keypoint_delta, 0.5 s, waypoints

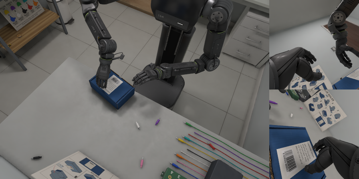R -131 834 532, -7 100 4, -18 3 -98, 55, tips 13 6 104, 17 73 105, 4 73 106, -11 73 102, -23 73 92. L 29 785 503, -80 33 -50, 23 94 24, 37, tips 13 -14 104, 17 -64 106, 3 -64 105, -10 -65 102, -24 -67 92. Base. Camera 1740, 3 86 50, 100 -3 0

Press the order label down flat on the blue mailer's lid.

R490501489546503480485497495t500500500i500500500m500500500r500500500l500499500 L500500500501505501499496499t500500500i500500500m500500500l500500500 B500500500
